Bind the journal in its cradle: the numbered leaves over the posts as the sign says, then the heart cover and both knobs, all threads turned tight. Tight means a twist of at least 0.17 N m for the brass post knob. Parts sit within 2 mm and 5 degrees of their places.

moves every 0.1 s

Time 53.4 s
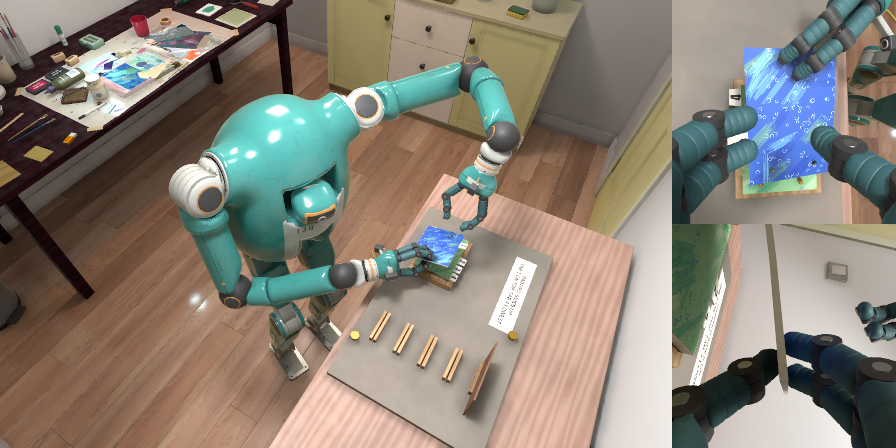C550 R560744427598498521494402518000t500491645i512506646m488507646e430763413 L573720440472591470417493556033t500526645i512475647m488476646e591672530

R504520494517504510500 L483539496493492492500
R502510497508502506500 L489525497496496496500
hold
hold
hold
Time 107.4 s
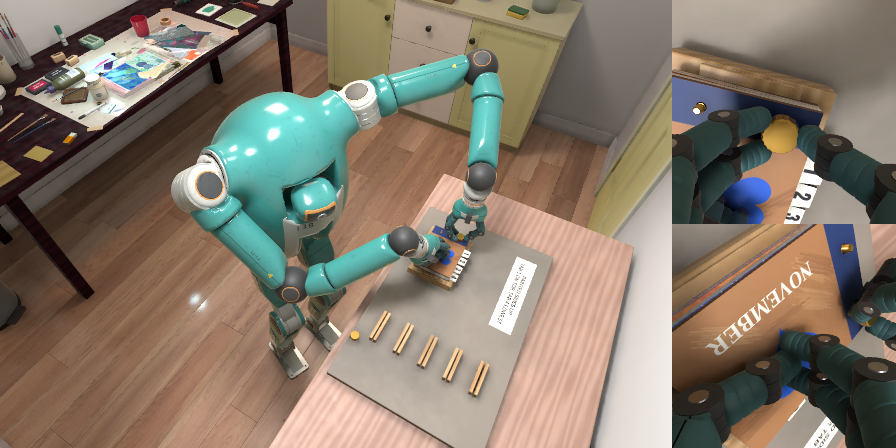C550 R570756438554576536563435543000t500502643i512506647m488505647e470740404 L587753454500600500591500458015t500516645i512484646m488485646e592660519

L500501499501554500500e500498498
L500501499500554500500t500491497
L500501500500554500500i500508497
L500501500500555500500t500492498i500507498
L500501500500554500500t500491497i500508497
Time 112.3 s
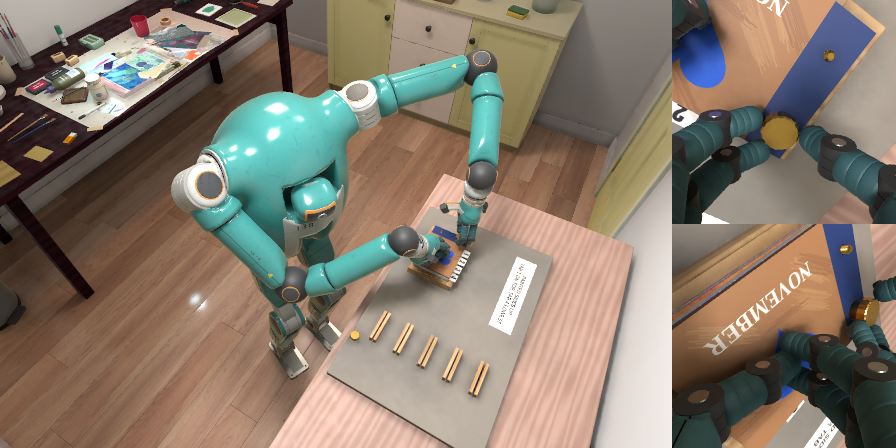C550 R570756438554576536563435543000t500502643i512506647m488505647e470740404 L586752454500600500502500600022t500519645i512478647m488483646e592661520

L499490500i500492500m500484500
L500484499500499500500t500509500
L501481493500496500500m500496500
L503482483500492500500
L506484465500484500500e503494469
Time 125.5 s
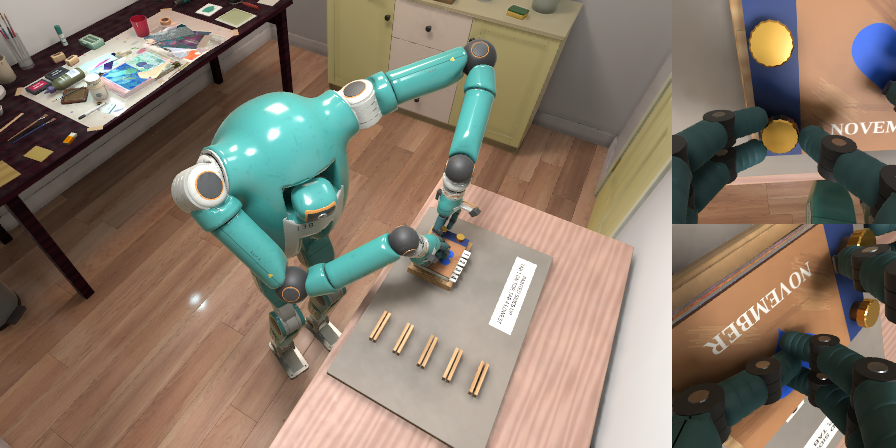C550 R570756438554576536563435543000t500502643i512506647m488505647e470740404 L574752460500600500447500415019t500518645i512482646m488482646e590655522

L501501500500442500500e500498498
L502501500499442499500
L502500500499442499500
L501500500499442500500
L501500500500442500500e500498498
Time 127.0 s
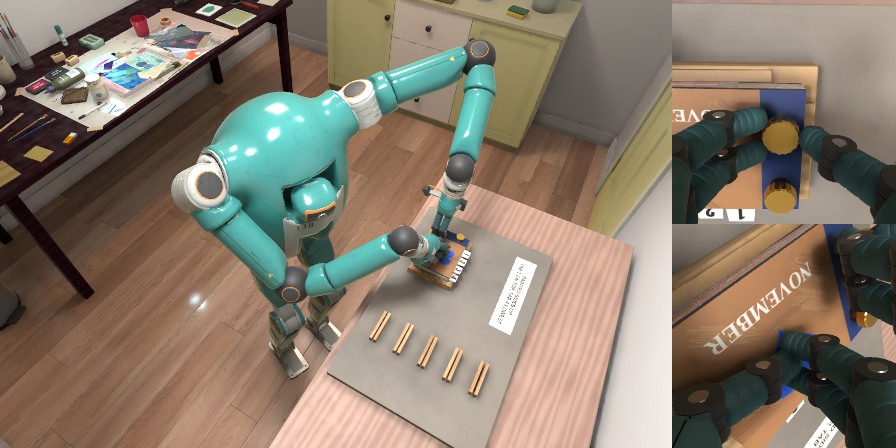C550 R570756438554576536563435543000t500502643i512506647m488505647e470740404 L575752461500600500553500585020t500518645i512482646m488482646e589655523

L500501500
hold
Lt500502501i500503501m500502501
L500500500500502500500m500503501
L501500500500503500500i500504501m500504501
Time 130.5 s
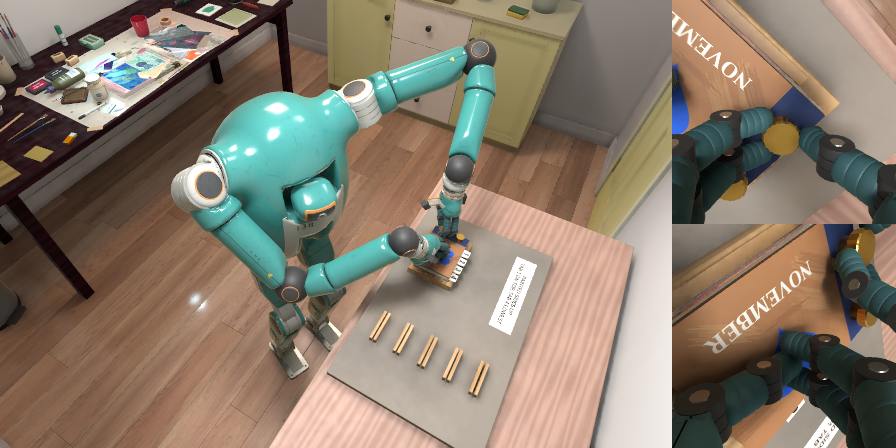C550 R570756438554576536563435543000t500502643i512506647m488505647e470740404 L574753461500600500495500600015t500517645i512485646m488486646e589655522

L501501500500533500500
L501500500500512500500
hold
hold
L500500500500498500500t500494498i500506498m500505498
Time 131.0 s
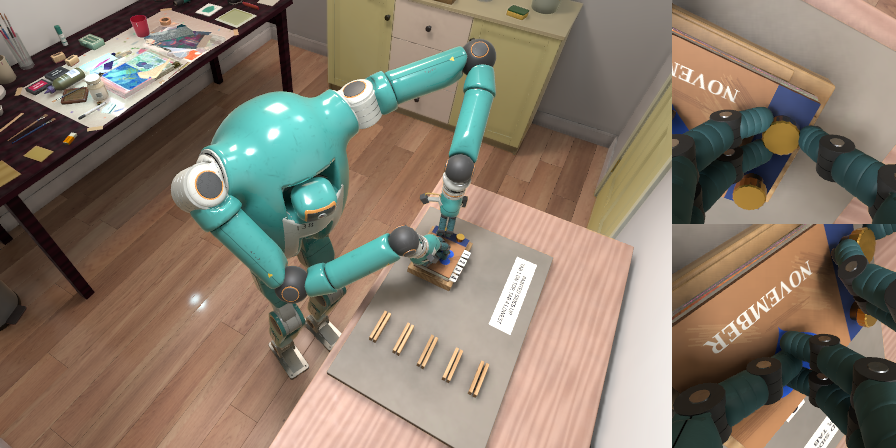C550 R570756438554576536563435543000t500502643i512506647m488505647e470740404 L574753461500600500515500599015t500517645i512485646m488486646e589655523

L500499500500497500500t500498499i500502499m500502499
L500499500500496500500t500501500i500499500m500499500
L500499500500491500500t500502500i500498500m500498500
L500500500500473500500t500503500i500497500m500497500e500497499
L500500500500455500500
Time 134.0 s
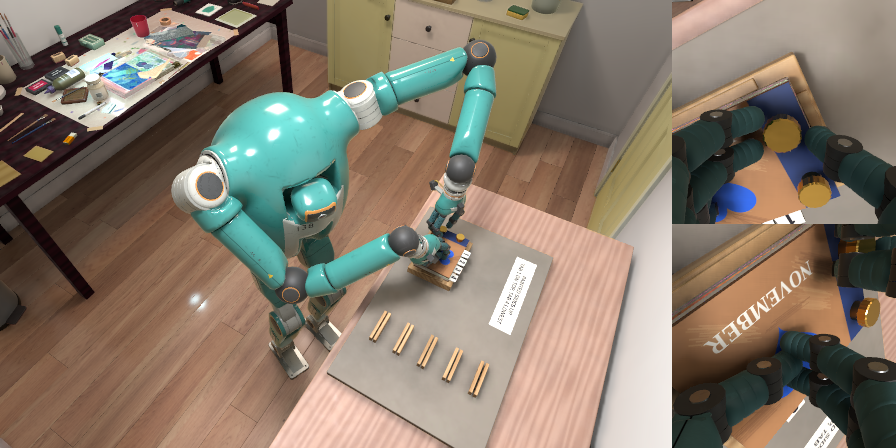C550 R570756438554576536563435543000t500503643i512506647m488506647e470741404 L575752461500600500580500560025t500522645i512480647m488480647e590656522

L500501501499449500500
L500500500500468500500
hold
L500500500
L500500500500500500500
hold
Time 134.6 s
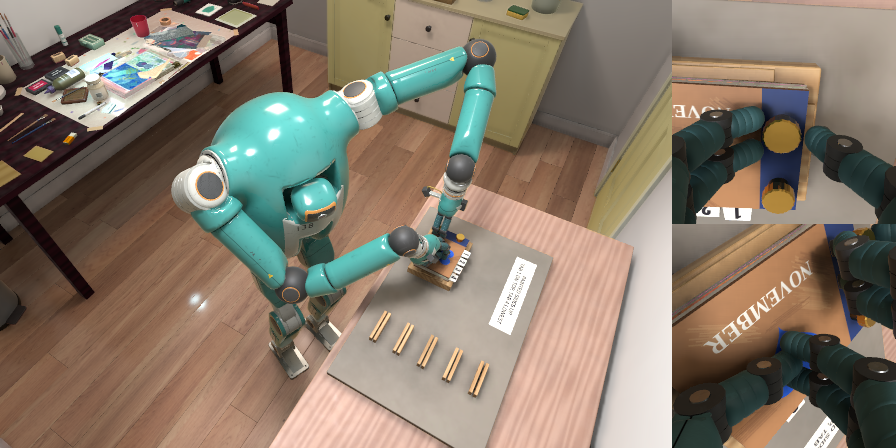C550 R570756438554576536563435543000t500503643i512506647m488506647e470740404 L575752461500600500552500586025t500522645i512480647m488480647e589655522

Lt500497501i500504500m500504500
L500501500500501500500t500496501i500505500m500505500
L500501500500503500500t500496500i500505500m500505500
L500500500500504500500t500494500i500505500m500505500
L501500500500504500500t500499500i500501500m500505500
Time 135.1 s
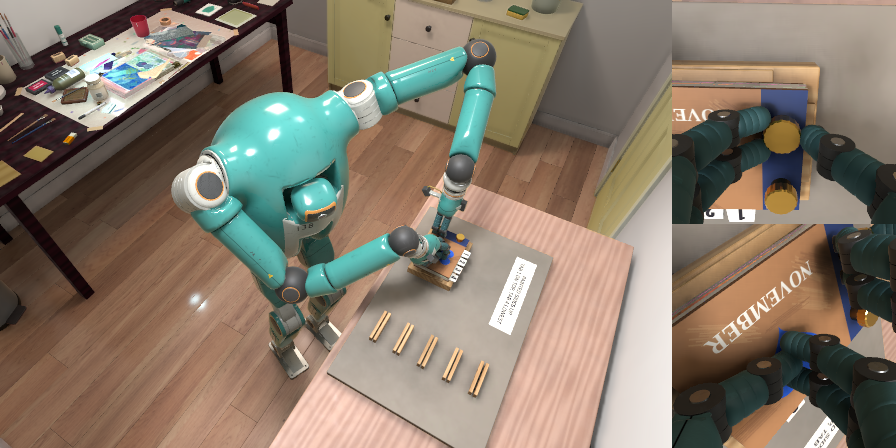C550 R570756438554576536563435543000t500503643i512506647m488506647e470740404 L574752461500600500555500583017t500518646i512484647m488484647e590655522

L501501500500507500500t500498499i500502499m500501499
L501501500500513500500t500494497i500505498m500504498
L501502500500529500500t500490496i500508497m500506497
L501502499501545500500t500493497i500506498m500505498e501499498
L501501499501553500500i500506498
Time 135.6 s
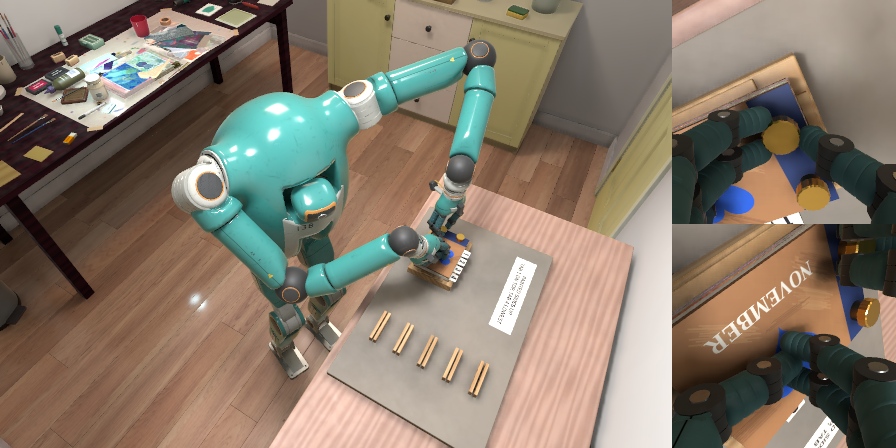C550 R570756438554576536563435543000t500503643i512506647m488506647e470741404 L575753461500600500590500543016t500517645i512484646m488485646e590655522

L501501499501554500500t500493498i500507498e500498497
L501501499500555500500t500492497m500506498
L501501498500554500500t500491497i500508497m500507498
L500501499501554500500
L500501499501555500500i500509497e500498497
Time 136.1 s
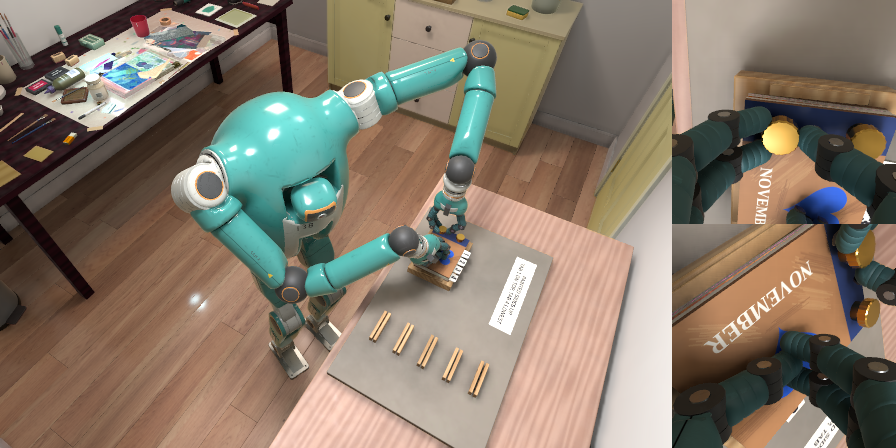C550 R570756438554576536563435543000t500503643i512506647m488506647e470740404 L575753460500600500583500445015t500517645i512484646m488485646e590655522

L500501499500555500500
L500500498500555500500
L499501499501554500500
L499501499501555500500e500497497
L499500499500555501500
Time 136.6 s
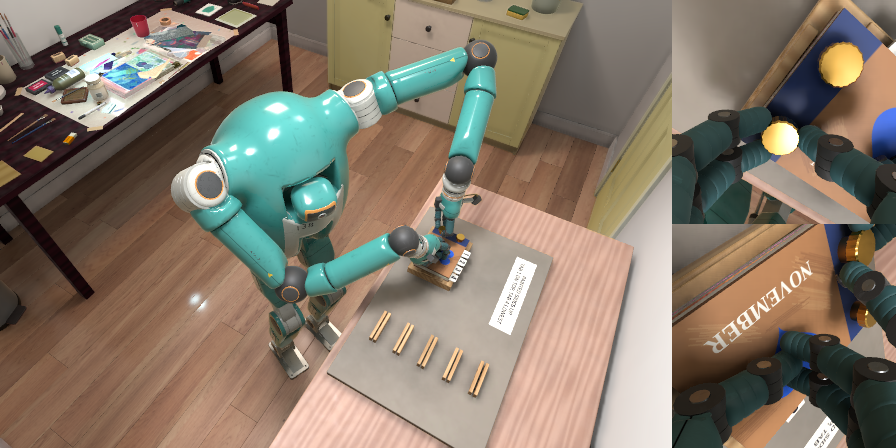C550 R570756438554576536563435543000t500503643i512506647m488506647e470740404 L574753460500600500494500400015t500516645i512484646m488485646e590655521

L499500499500554501500
L499501500500554500500
L499500500500554500500e499498498
L500500500501555500500
L500501500501555500500
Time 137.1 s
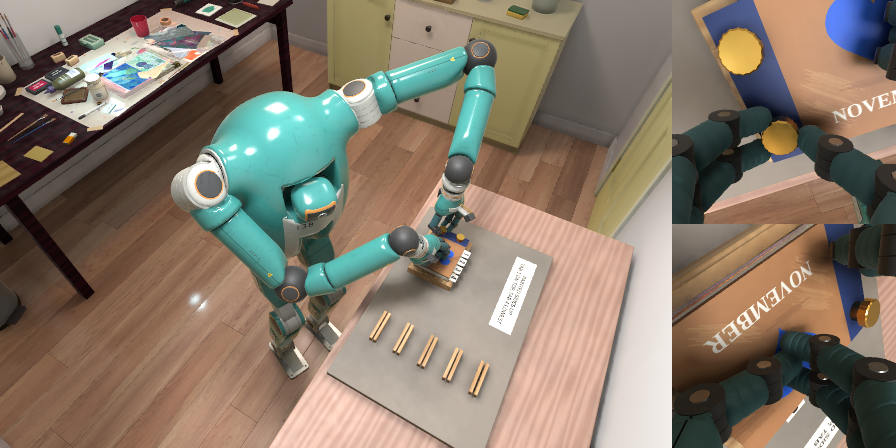C550 R570756438554576536563435543000t500503643i512506647m488506647e470740404 L574753460500600500411500454015t500516645i512484646m488485646e590654521

L500501500500555500500
L500500500500555501500e500500502
L500500500501554501500
L500500500501550500500
L500500500500532500500e500498501
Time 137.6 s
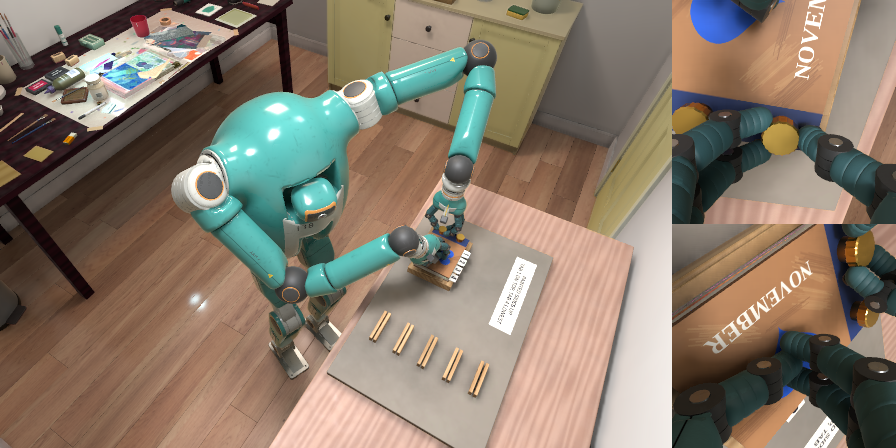C550 R570756438554576536563435543000t500502643i512506647m488506647e470740404 L574753461500600500412500547015t500517645i512485646m488485646e590655522

hold
hold
L500500500500500500500
Lt500488495i500510496m500510496
L500501500500501500500t500478490i500518493m500518493
L500501499500502500500t500470483i500525488m500525488
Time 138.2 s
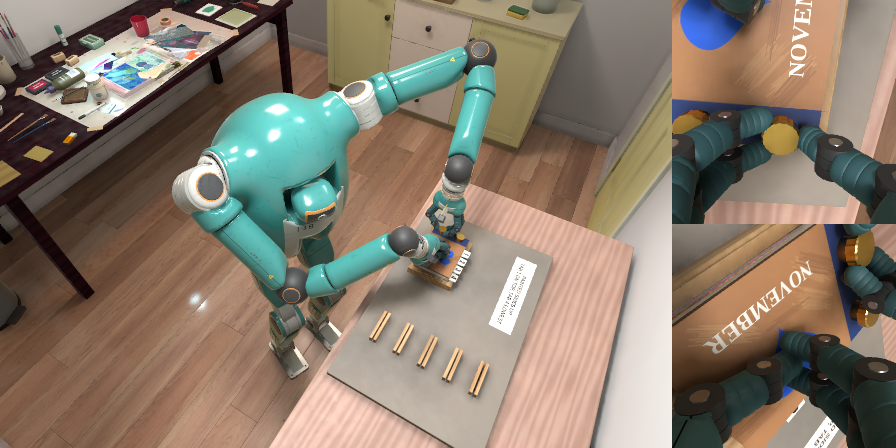C550 R570756438554576536563435543000t500503643i512506647m488506647e471741404 L574753461500600500414500551014t500516645i512485646m488486646e590655522

L500500500500506500500t500470483
L500500500500511500500t500470483m500525488
L500500500500517501500
L501500500500521501500
L501500500500523500500
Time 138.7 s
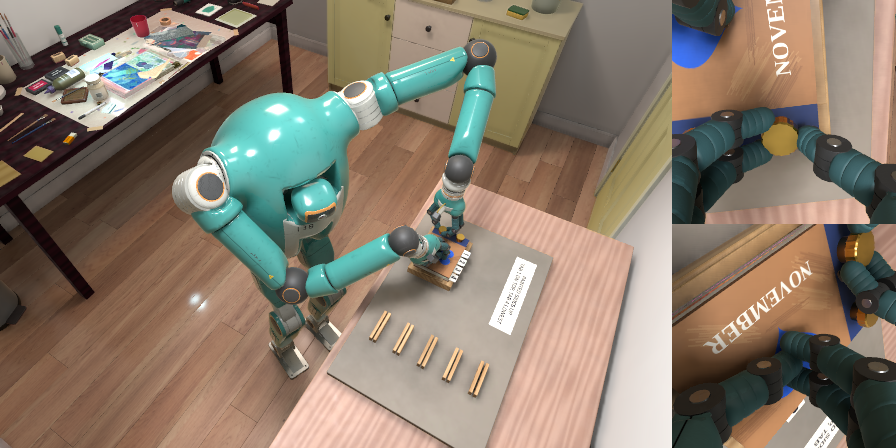C550 R570756438554576536563435543000t500503643i512506647m488506647e471741404 L574753461499600500429500570012t500516645i512486646m488486646e590655522

L501500500500524500500e499498498
L501500500501524500500
L501500500501524500500
L501500500500524500500
L501500500500522500500
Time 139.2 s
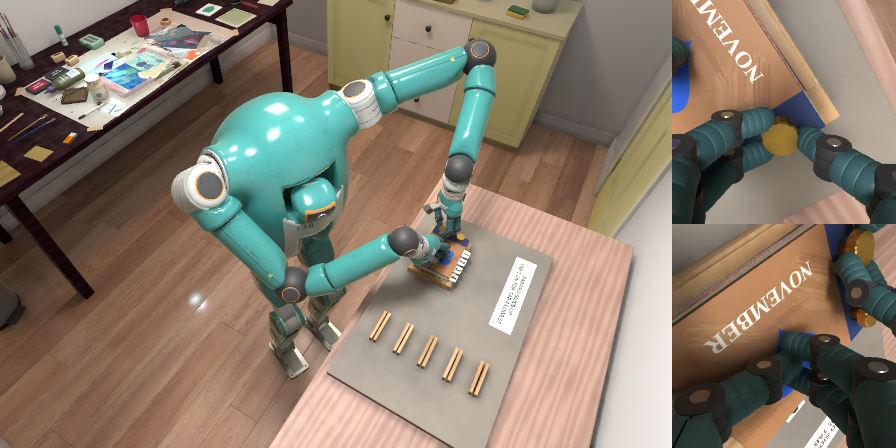C550 R570756438554576536563435543000t500503643i512506647m488506647e470740404 L574753461500600500468500595012t500516645i512486646m488486646e589655522

L500500500500513500500
hold
hold
L500499500t500477488i500518492m500519491
L500498499501498500500t500492497i500507498m500507498
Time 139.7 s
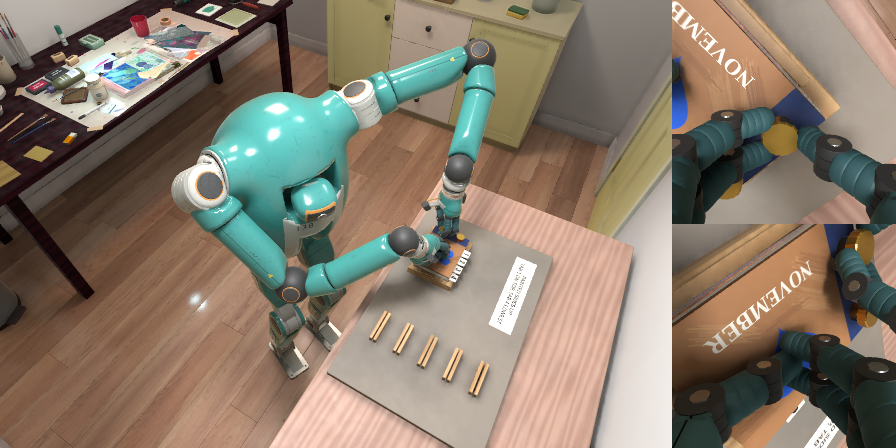C550 R570756438554576536563435543000t500503643i512506647m488506647e470740404 L574753461500600500478500598013t500516645i512486646m488486646e589655522

Lt500501500i500499500m500499500
L501499500500497500500t500502500i500498500m500498500
L500499500500494500500t500502500i500497500m500497500
L500499500500489500500t500502500i500497500m500497500
L500500500500472500500e500498500
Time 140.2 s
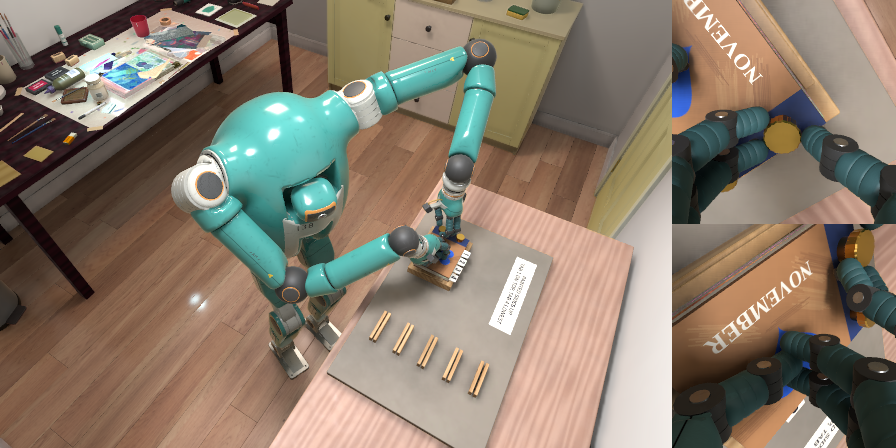C550 R570756438554576536563435543000t500503643i512506647m488506647e470740404 L574752461500600500463500593021t500520645i512482646m488482647e589655522

L500501500499455500500
L499501499499447500500i500498500m500498500
L499500499499446500500t500501500e500499499
L500500499500446500500
L500500499500445500500i500499500m500499500
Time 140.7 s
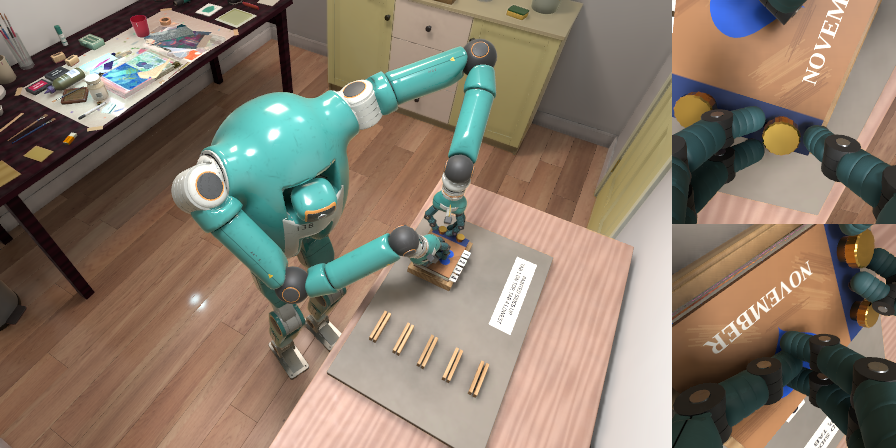C550 R570756438554576536563435543000t500503643i512506647m488506647e470741404 L574752460500600500402500519024t500521645i512480647m488480647e590654522

L500501499499446500500e500499499
L501500499499446500500
L501500499499446500500
L501500500500445500500
L501500500500445500500e500499499
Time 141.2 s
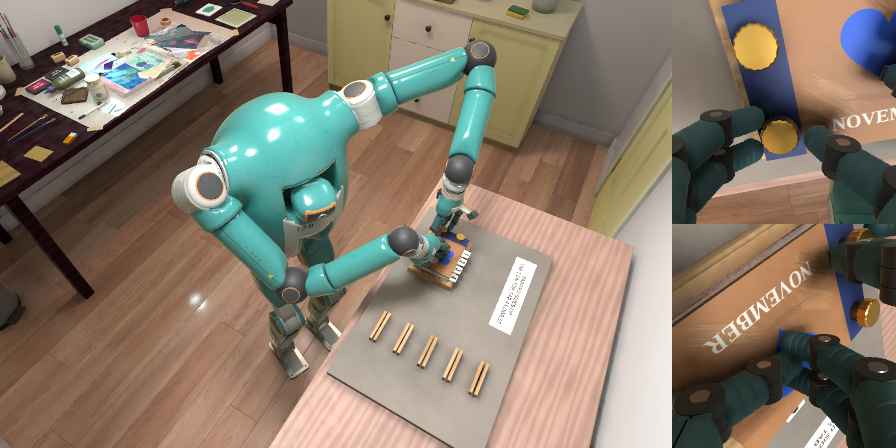C550 R570756438554576536563435543000t500503643i512506647m488506647e470741404 L574753460500600500434500425025t500521645i512480647m488480647e590655522

L501500499499446500500
L501500499499445499500
L501501500500445500500e500499498
L501500500500445500500
L501500500500445500500
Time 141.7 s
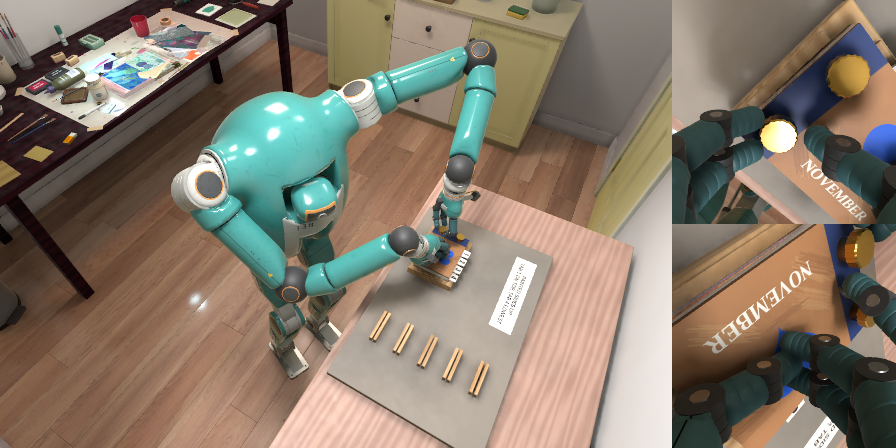C550 R570756438554576536563435543000t500502643i512506647m488506647e470740404 L574752460500600500532500405025t500521645i512480647m488480647e590655521

L501501501500446500500e500500498
L502500500499445500500
L501500500499445500500
L501500501500445500500
L500500501500446500500e500499501
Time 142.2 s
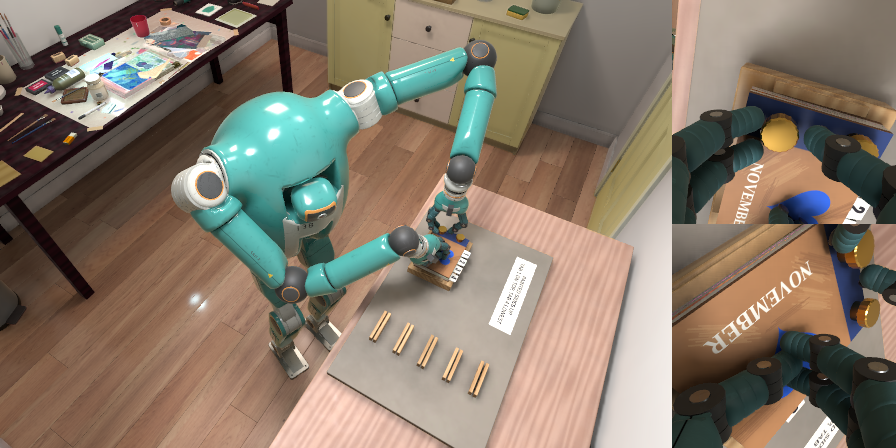C550 R570756438554576536563435543000t500503643i512506647m488506647e470740404 L575753460500600500598500480025t500521645i512480647m488480647e590655522

L500500501499446499500
L500500501499446499500e499498499
L500500501500446500500
L500500501500446500500
L500501501499449500500
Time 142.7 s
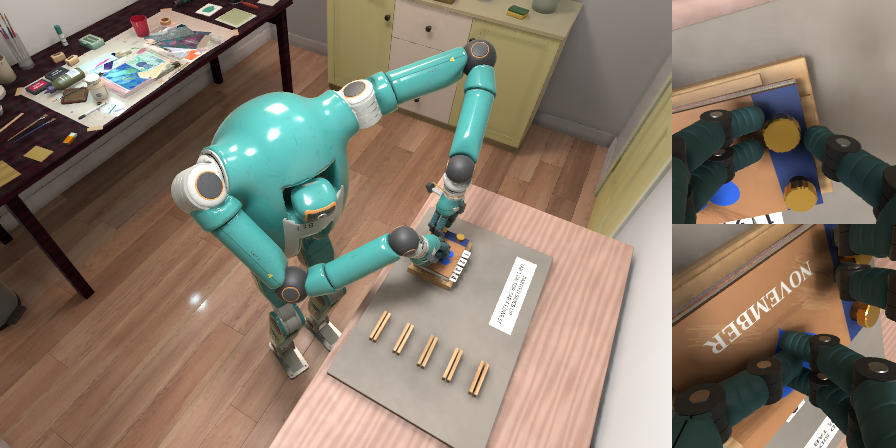C550 R570756438554576536563435543000t500503643i512506647m488506647e470740404 L575753461500600500568500573025t500521645i512480647m488480647e590655522

L500501501499468500500
L500500500500489500500
hold
hold
L500500500500501501500t500496500i500504500m500504500
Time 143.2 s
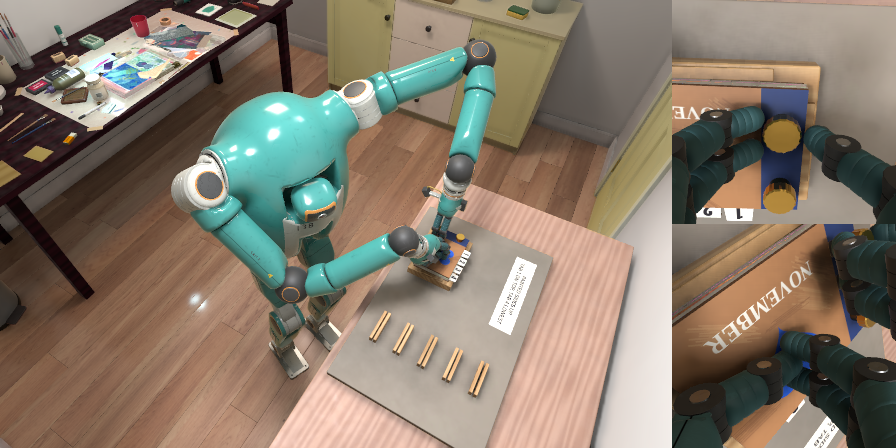C550 R570756438554576536563435543000t500503643i512506647m488506647e470740404 L575753461500600500553500584025t500521645i512480647m488480647e590655522

L500500500500502501500t500495500i500505500m500505500
L501500500500503500500i500505500m500505500
L501501500500505500500t500501500i500505500m500505500
L500501500500508500500t500501500i500501500m500502500
L500501500500513500500t500495499i500503499m500502499e499497496
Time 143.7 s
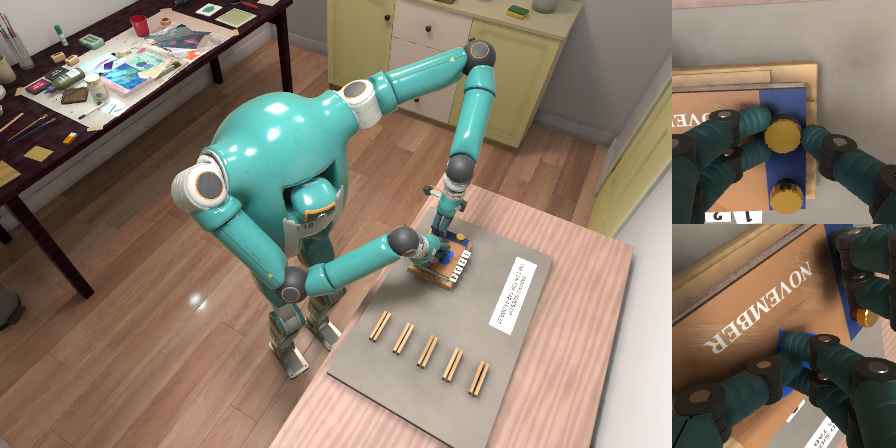C550 R570756438554576536563435543000t500503643i512506647m488506647e470740404 L575753461500600500562500578018t500519646i512484647m488485647e590656523

L501502500500529500500t500491497i500505498m500505498
L501502499500546500500t500489496i500508497m500507497
L501502499501553500500
L501501499501553500500i500508497m500508498e501500498
L501501499501554500500
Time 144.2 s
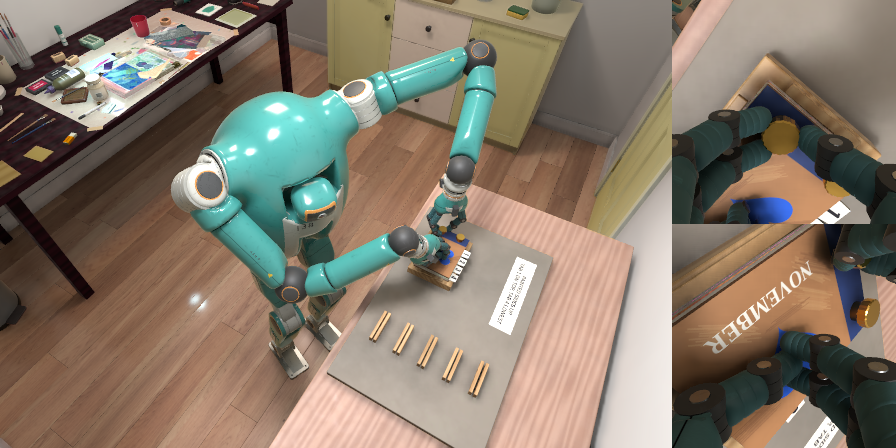C550 R570756438554576536563435542000t500503643i512506647m488506647e470740404 L575753461500600500600500501015t500516645i512484646m488485646e590655522

L500500499500554500500e500500499
L500500499500554500500
L500501498500554500500
L500501498500554500500e500499498
L500500499501554500500
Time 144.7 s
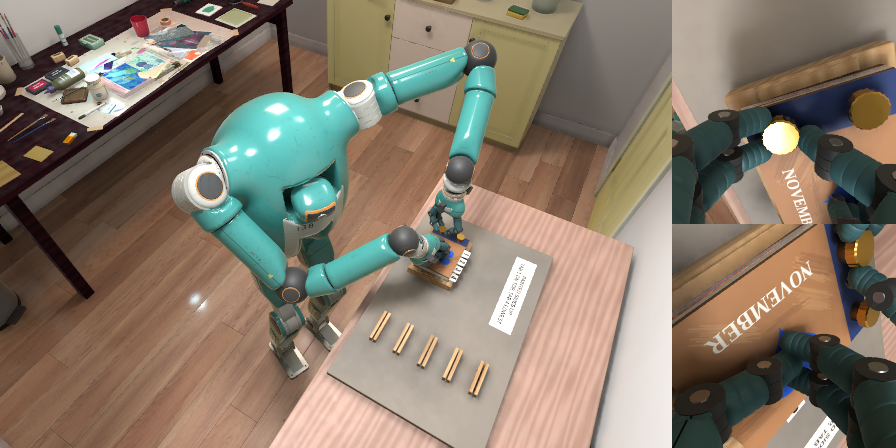C550 R570756438554576536563435543000t500503643i512506647m488506647e470741404 L574753460500600500553500415015t500516645i512484646m488485647e590655521

L500500499501554500500
L500501499500555500500e500500500
L500501499500554500500
L500500499500554500500e499497498
L500500499500554500500
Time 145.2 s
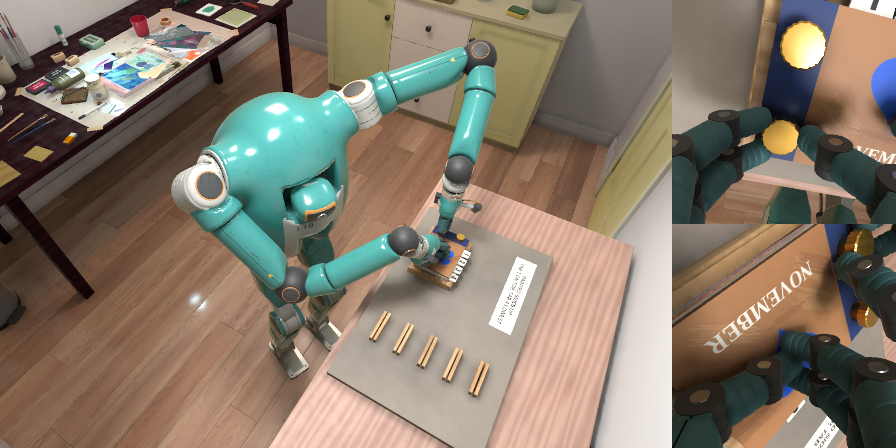C550 R570756438554576536563435543000t500503643i512506647m488506647e470740404 L574753460500600500454500411015t500516645i512484647m488485647e590655521

L500501499500554500500
L500501499501554500500
L500500499501555500500e500498498
L500500500500554501500
L500500500500554501500
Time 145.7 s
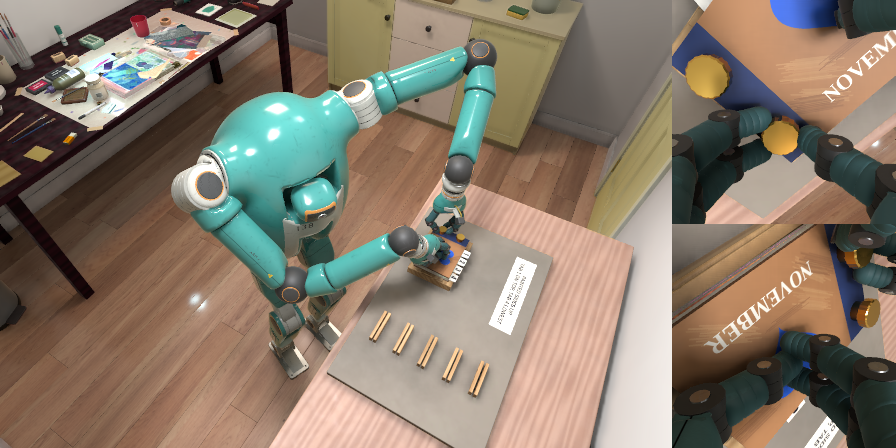C550 R570756438554576536563435543000t500503643i512506647m488506647e470740404 L574753461500600500400500494015t500516645i512484646m488485647e590654521

L500500500500554500500
L500500500500551500500e499498498
L500500500500531500500
L500500499500511500500
hold
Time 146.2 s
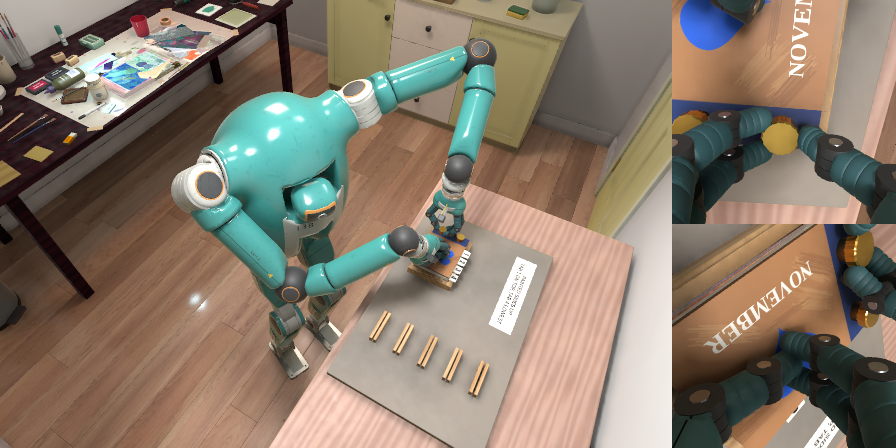C550 R570756438554576536563435543000t500503643i512506647m488506647e470740404 L574753461500600500414500551015t500517645i512485646m488486647e589654521

hold
L500501499500501500500t500483493i500514495m500514494
L500501499500503500500t500473486i500522490m500522489
L500500499500506500500t500469483i500525488m500525487
L500500499500510500500
L500500499500517501500
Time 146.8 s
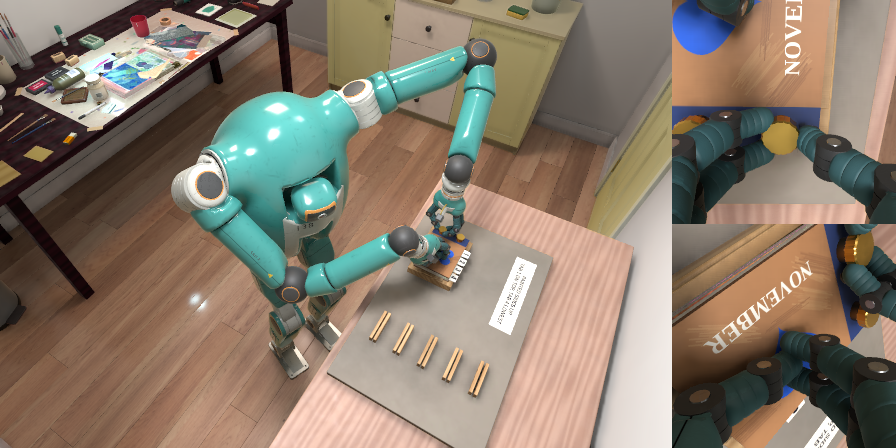C550 R570756438554576536563435543000t500503643i512506647m488506647e470740404 L574753461500600500419500559012t500515645i512485646m488487646e589654522

L500500499500522501500t500470483i500525488m500523488
L500500499500524500500
L500500499500524500500
L499500499500524500500
L499500499501524500500
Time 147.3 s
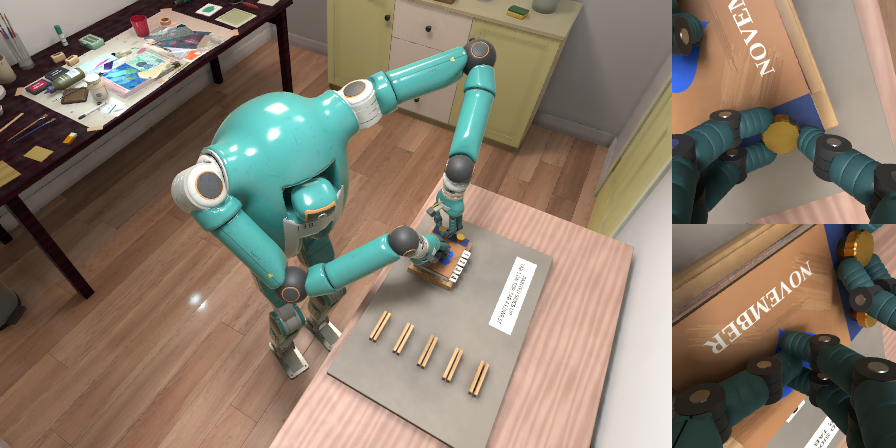C550 R570756438554576536563435543000t500503643i512506647m488506647e470740404 L574753461500600500451500587012t500516645i512485646m488488645e589655522

L499500499501525500500e500496496
L500500499500523500500
L499500499500515500500m500520490
hold
hold
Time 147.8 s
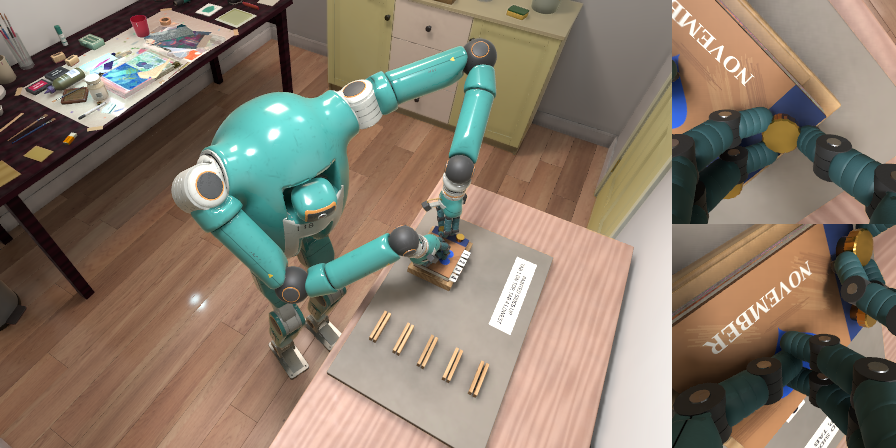C550 R570756438554576536563435543000t500502643i512506647m488506647e470740404 L575753461500600500480500598012t500516645i512485646m488489645e589654522

L499500499500508500500
L499500499500516501500
L499500499500519501500
L499500500501518500500
L499500500501511500500
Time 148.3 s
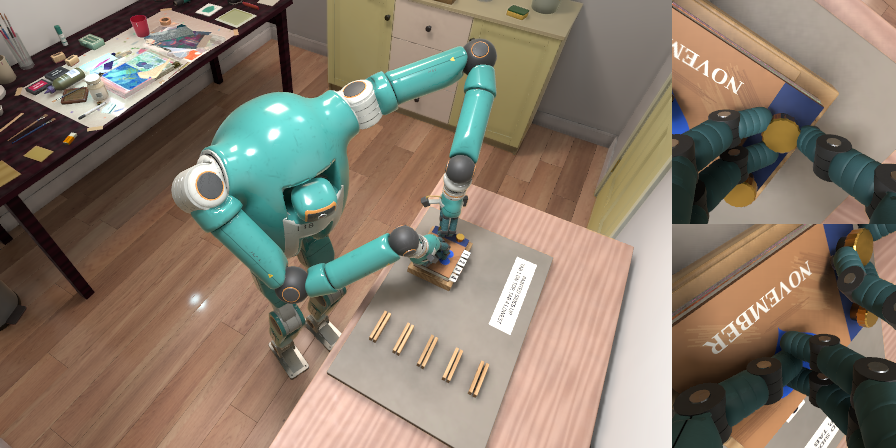C550 R570756438554576536563435543000t500503643i512506647m488506647e470740404 L575753461500600500505500600012t500516645i512484646m488489645e589655522

L499500500500504500500
hold
hold
hold
L498500499e502508504
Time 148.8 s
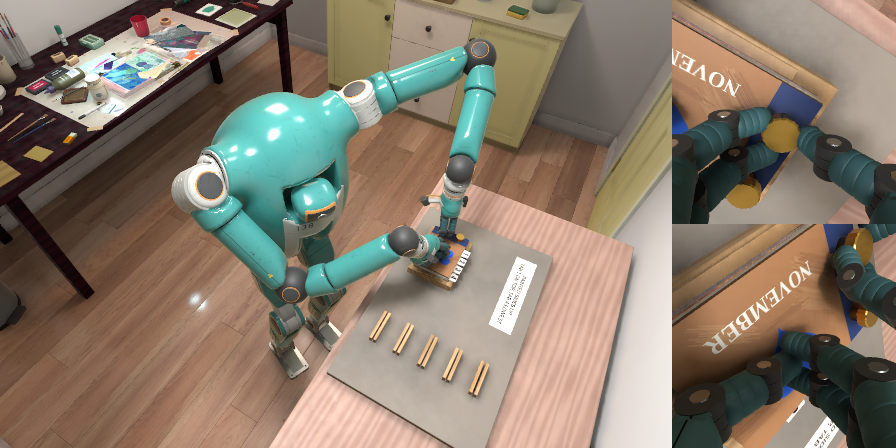C550 R570756438554576536563435543000t500502643i512506647m488506647e470740404 L575753461500600500508500600012t500516645i512485646m488489645e589655522

Le503514507
Le503516508
Le502513505
Le502513506
L498500499e502514506
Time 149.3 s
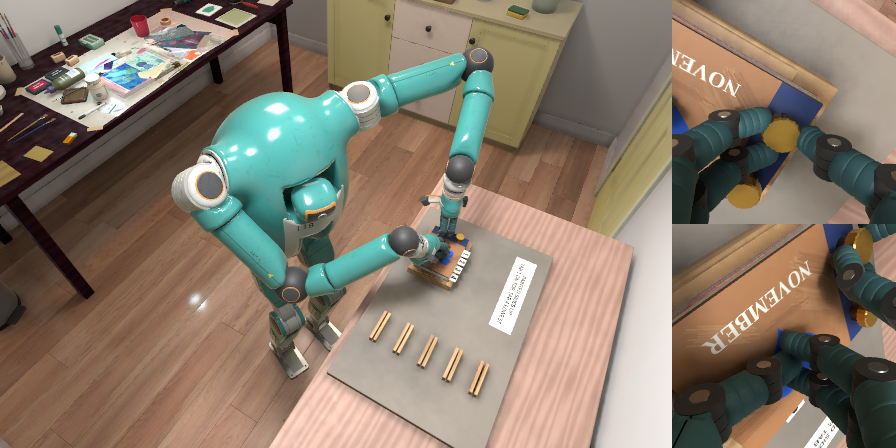C550 R570756438554576536563435543000t500502643i512506647m488505647e470740404 L575753461500600500508500600012t500516645i512485646m488489645e591662526

Le502515506
L497500499500500501500e501514505
Le501513504
Le501514503
Le501515503
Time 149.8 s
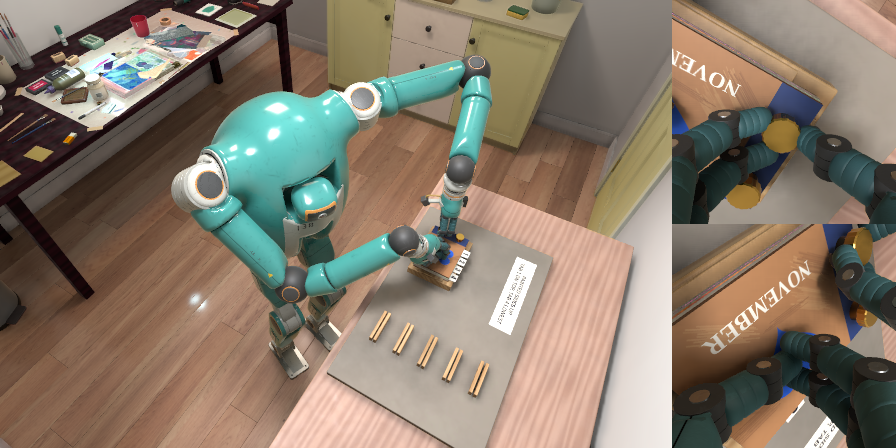C550 R570756438554576536563435543000t500502643i512506647m488505647e470740404 L575753461500600500508500600012t500516645i512485646m488489645e591670529

Le501516505
Lt500469482i500527487m500518491e501517505
L497501499e501517504
Le501518504
Le500520504
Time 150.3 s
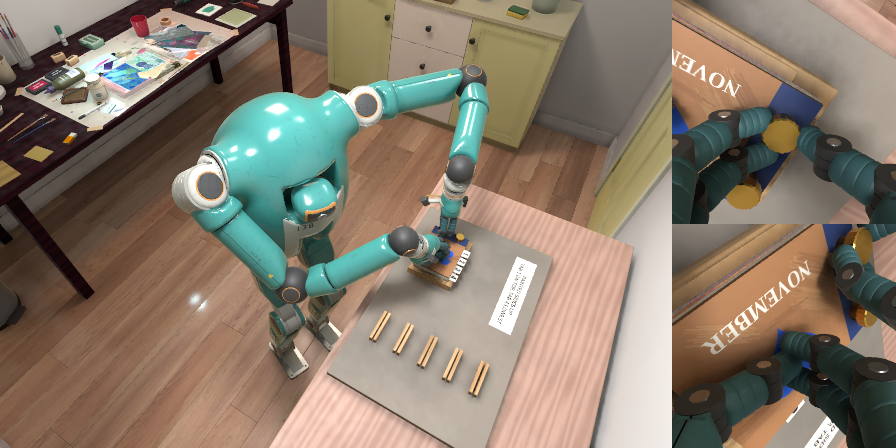C550 R570756438554576536563435543000t500502643i512506647m488505647e470741404 L575753461500600500508500600012t500516645i512485646m488489645e591678531

L496501500500500501500e499522504
Le499522504
Le498525502
Le497528502
Rt500499500i500496498m500495498 Lt500479490i500518493m500512495e497526501
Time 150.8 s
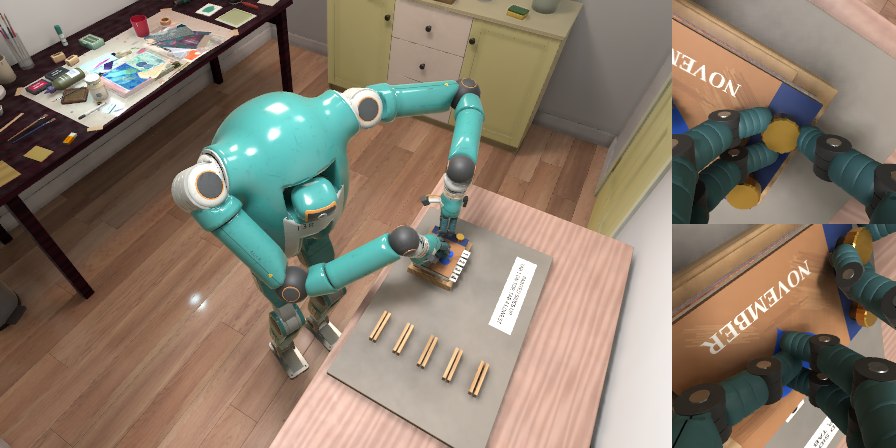C550 R570756438554576536563435543000t500502643i512506647m488505647e470740404 L575753461500600500508500600012t500516645i512485646m488489645e590690534

Rt500488502i500505499m500505499 L496500500t500495498i500505499m500503499
Rt500478503i500519500m500519500 Lt500501500i500499500m500499500
Rt500467504i500525500m500521500 L496499500t500502500i500498500m500498500
Rt500465504i500522500m500523500 Lt500503500i500497500m500497500
Rt500462504 L497498501t500504500i500495500m500494500
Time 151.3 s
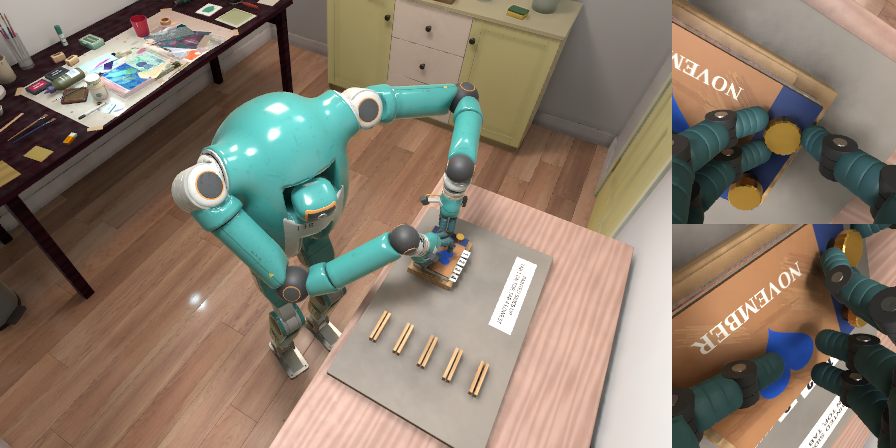C550 R570754439555576536562434543022t500490640i512530647m488528647e471740404 L575752461500600500508500600020t500520645i512482647m488484647e590694534

R498504497t500459504m500508500 L499495501t500514500i500487500m500484500
R498497497t500457504 L500489500t500519500i500481500m500474499
R495488493t500457504 L500483499m500479499
R489478484t500462502 L500479499m500488500
R485472475t500470501 L502475500m500495500
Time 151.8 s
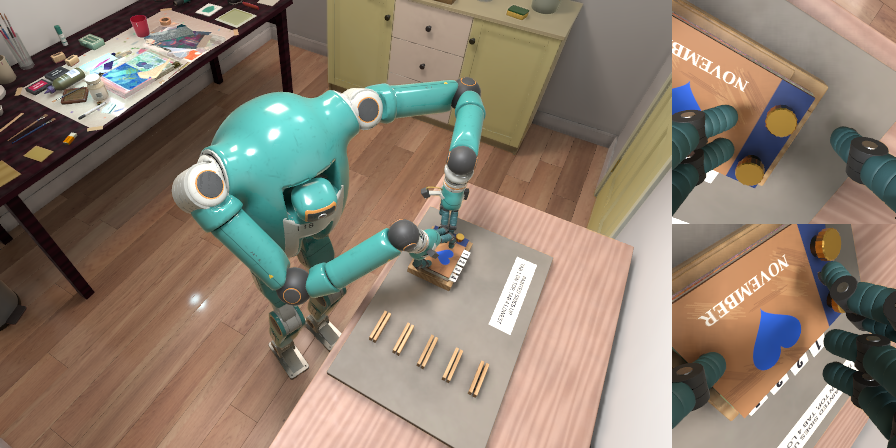C550 R567746434553577536564436543068t500448644i512533647m488532647e472738401 L574744461500600500508500600060t500539645i512463647m488460646e591690533

R483472471t500483500 L509466502500500501500m500501500
R484476474t500513502 L514462504m500502500
R489486483t500524502 L514471505e498486506
R494493491t500523501 L512482504e499508502
R497496494t500513500 L510488503500501500500e501542491
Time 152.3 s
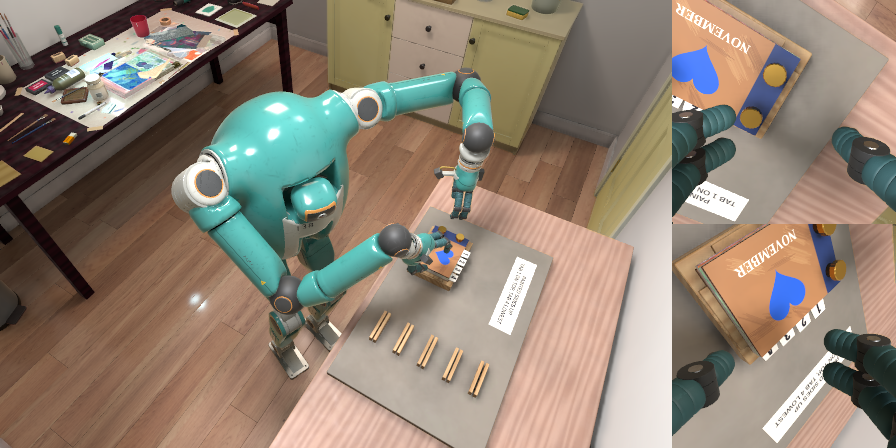C550 R561737424554576536563436543054t500462646i512533647m488532647e469735394 L581729463500600500508500600060t500539645i512462647m488461646e590684536

R498497496t500506500 L508492503e500562481
R499500498 L504498503501499501500e498544485
Le499514494
hold
R499502500
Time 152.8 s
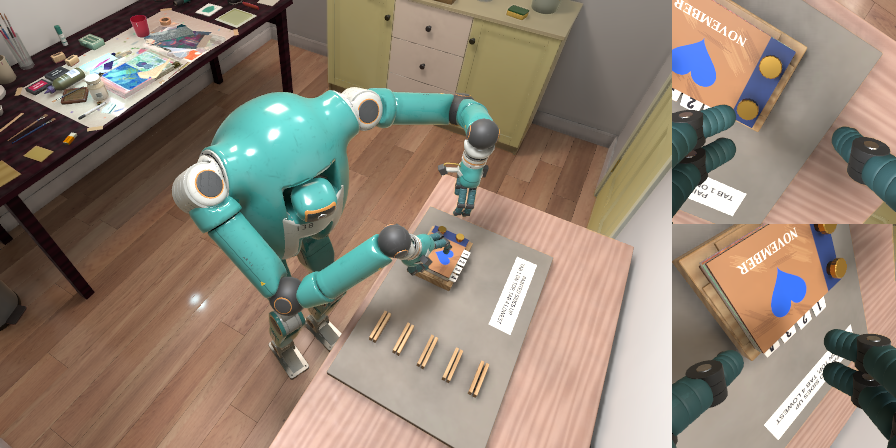C550 R561737423553577536564436543050t500466646i512533647m488532647e469735393 L583727464499600500508500600060t500539645i512462647m488462646e590701531

R500499500
hold
R500502500
hold
hold
